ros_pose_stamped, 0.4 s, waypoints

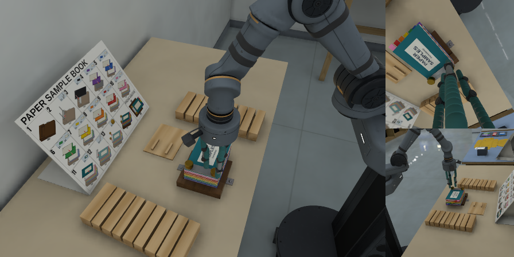R 527 149 109, 1 1 -100, -99 16 -1, 36. Base. Camera 514 709 832, 9 -69 -72, -99 -13 0
pose: {position: {x: 0.5266, y: 0.1491, z: 0.1087}, orientation: {x: -0.650, y: 0.760, z: 0.000, w: 0.006}}
gripper: {position: 0.0356}
base: {forward: 0.0000, left: 0.0000, turn_left: 0.000}

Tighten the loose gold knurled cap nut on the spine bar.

pose: {position: {x: 0.5265, y: 0.1492, z: 0.1924}, orientation: {x: -0.649, y: 0.761, z: 0.000, w: 0.006}}
gripper: {position: 0.0766}
base: {forward: -0.0001, left: 0.0000, turn_left: 0.000}
